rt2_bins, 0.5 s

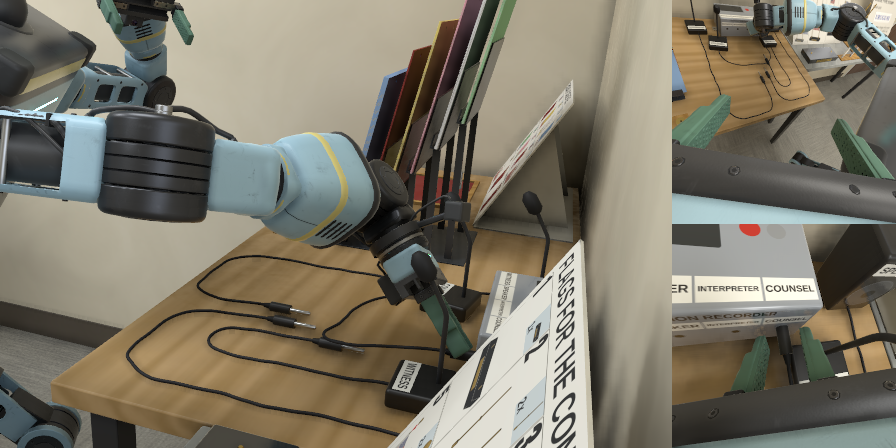R 719 -279 50, 48 -54 -69, -37 -84 40, 34. L 302 202 354, 39 -77 -50, -84 -52 14, 110. Camera 489 -965 434, 11 94 -33, 99 -9 6

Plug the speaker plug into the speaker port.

0 101 151 150 133 125 128 175 128 128 128 128 128 128 0
